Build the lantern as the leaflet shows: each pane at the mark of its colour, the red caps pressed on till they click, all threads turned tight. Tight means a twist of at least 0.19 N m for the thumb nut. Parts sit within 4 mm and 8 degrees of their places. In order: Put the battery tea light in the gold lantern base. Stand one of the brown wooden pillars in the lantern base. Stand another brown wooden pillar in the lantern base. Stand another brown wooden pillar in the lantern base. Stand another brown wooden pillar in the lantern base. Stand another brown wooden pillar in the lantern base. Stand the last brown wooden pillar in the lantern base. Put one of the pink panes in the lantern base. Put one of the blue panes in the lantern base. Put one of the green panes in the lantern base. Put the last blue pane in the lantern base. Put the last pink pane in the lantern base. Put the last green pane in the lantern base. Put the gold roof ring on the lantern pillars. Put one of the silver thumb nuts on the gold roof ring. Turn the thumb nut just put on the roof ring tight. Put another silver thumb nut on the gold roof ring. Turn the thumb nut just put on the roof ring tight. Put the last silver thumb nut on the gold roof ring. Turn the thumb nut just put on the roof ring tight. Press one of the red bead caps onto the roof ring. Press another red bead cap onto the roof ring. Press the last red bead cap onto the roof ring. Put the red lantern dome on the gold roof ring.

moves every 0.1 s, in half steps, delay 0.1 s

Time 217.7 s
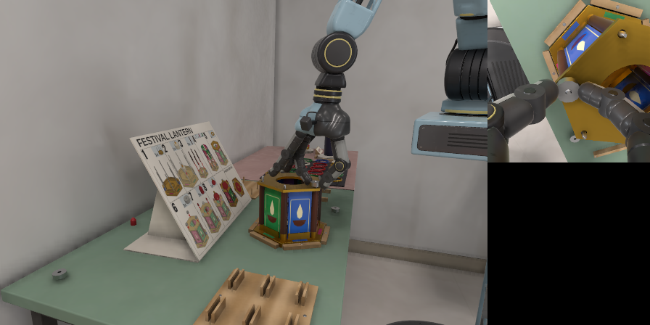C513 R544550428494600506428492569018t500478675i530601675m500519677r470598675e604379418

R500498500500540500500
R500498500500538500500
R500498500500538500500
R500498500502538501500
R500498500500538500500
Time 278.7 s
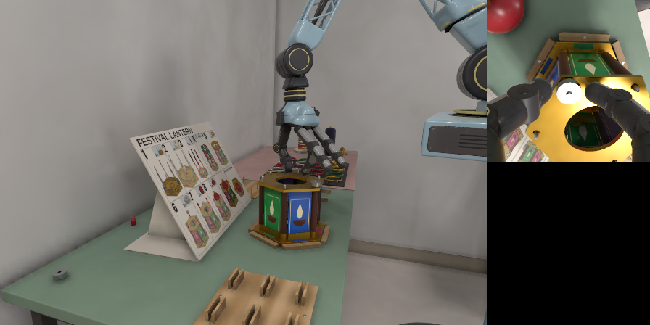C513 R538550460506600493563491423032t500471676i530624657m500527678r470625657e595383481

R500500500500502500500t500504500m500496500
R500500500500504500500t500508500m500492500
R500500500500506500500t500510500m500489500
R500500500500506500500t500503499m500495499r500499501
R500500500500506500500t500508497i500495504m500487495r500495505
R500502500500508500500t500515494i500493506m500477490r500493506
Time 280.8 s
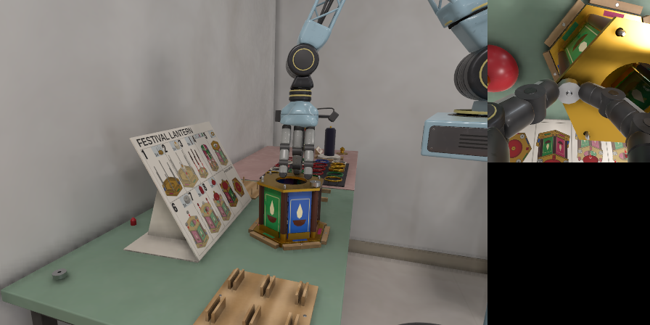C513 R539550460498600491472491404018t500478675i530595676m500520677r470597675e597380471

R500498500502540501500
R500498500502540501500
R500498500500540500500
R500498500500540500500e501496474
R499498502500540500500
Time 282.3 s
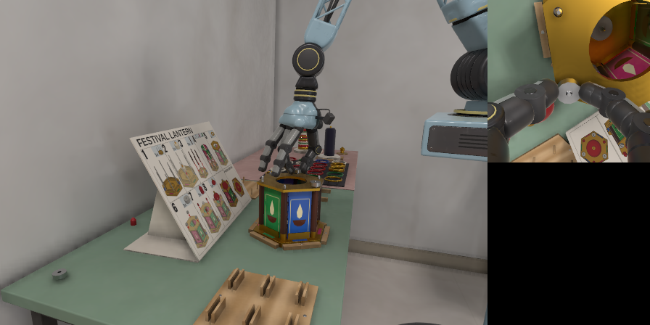C513 R539550460493600495416491446019t500478675i530595676m500520678r470594676e597378460

R500500500500502500500
hold
Rt500515494m500477490
R499498502t500506498m500490497
Rt500499500m500500501
Rm500501500
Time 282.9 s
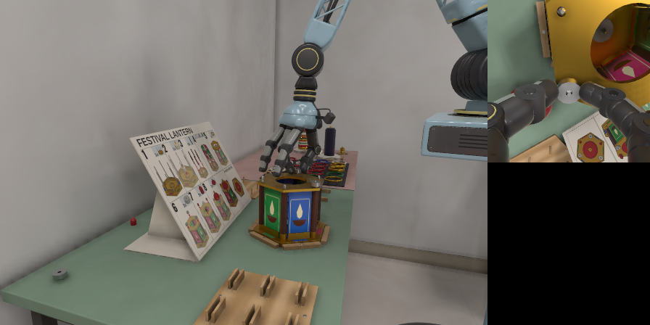C513 R539550460493600495417491446021t500477676i530595676m500521678r470594676e597378460

R500498500
R500498500t500499500m500500499
R501494498t500498499i500502499m500501499r500502499
R497470488500498500500t500494500i500508496m500506500r500509496
R489442471502496501500t500490500i500517491m500509500r500519490
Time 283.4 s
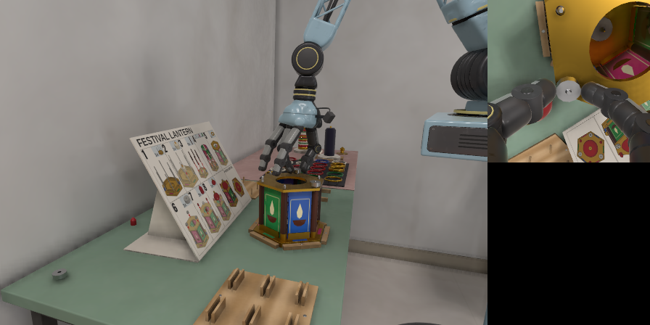C513 R538548459493600495416491446027t500474675i530597675m500524678r470597675e599377459

R473440434504490502500t500492500i500517490m500507500r500517490
R458458401506484501500t500496500i500516489m500504500r500516489
R447482378506478501500i500512491r500513491
R444492370505478503500i500511492r500511492
R447498369505478503500i500507494
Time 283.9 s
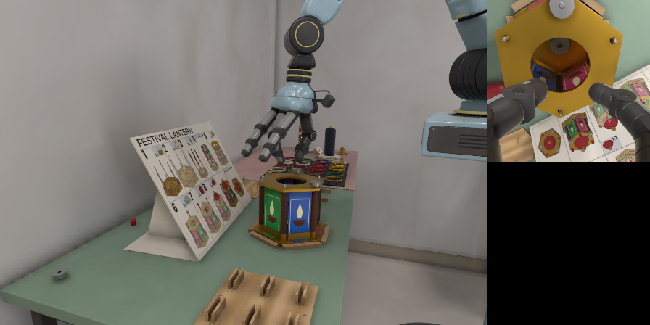C513 R528538435492600498425493434041t500467676i530621660m500531678r470622659e602376446

R445500368505478503500r500502498
R444500365505476504500i500502498r500502498
R443500367506476505500i500504496
R435504374506476507500
R424510380506476507500
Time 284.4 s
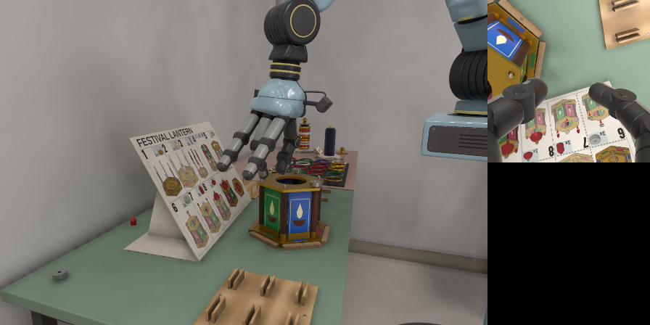C513 R514539402489599502440495420041t500467676i530622659m500531678r470622659e593383429

R409516393504474506500
R397522409506474507500i500503497
R384532432505474509500
R374540454505474509500
R368546480503474508500i500503497
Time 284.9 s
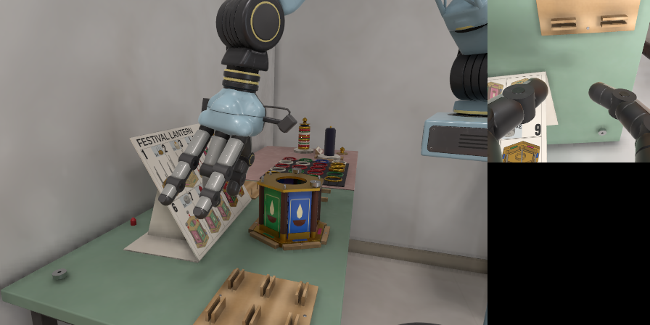C513 R487545380484599504460497408041t500467676i530621660m500531678r470622659e576400417

R366550499503476508500
R367552515503478508500r500503497e422588505
R368552522503478508500e424592511
R368552526502478510500i500503497e425596518
R367552528500478509500e429602524
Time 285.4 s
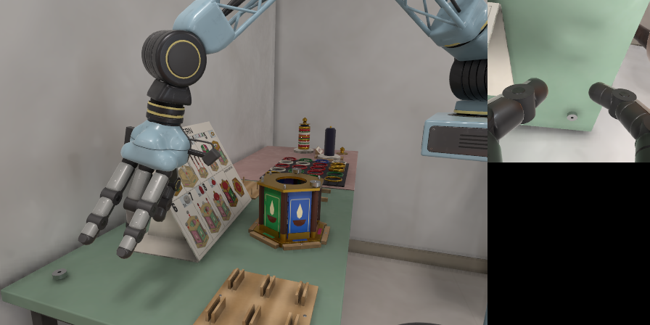C513 R454558381479598504479499402041t500467676i530620661m500531678r470622659e555424418

R370552527500480509500r500504496e433610526
R374550527500480509500i500503497e440614518
R385548523500482509500
R399544521500484509500i500503497
R408542521501486507500i500503497e467616504
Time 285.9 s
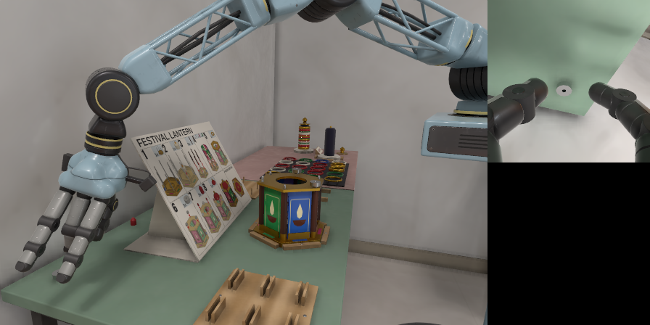C513 R424571386474597501495500400041t500467676i530618663m500531678r470622659e540454422

R427544519501488507500i500503497e475606497
R447546510499492506500
R470534508500496504500
hold
hold
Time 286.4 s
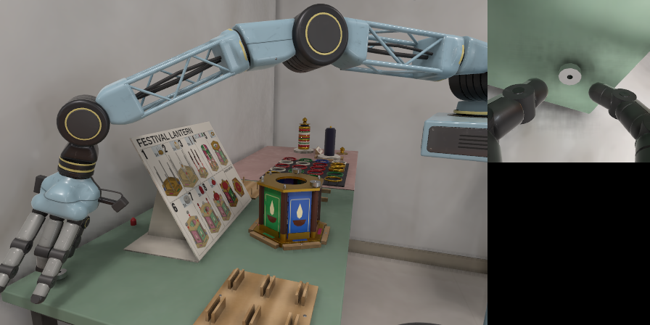C513 R412580388472596500502500400041t500467676i530616665m500531678r470622659e536475422

Ri500506495
hold
R499502502t500502500i500509492m500498500r500503498
R500506500i500507494m500496499r500502498
R503510499t500500501i500506494m500500501r500502498
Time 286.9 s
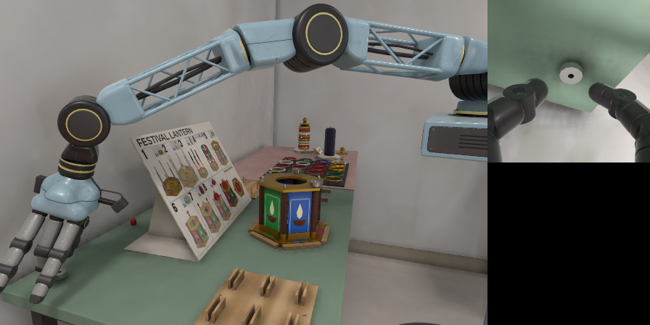C513 R412580389471596500502500400038t500468676i530620661m500529678r470623658e536475422

R503512499t500501500m500499500
R501510498t500507498i500501499m500490497r500497502
R500510500t500501500i500504497m500499500r500501500
R500512500t500501500i500503497
R500512500i500504496
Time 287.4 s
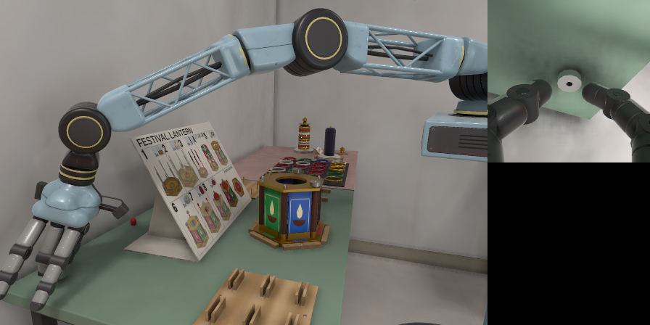C513 R412583388471596500502500400033t500470675i530622659m500526678r470623658e536477421

R502512501
R502510501
R502512501
R500498500
hold
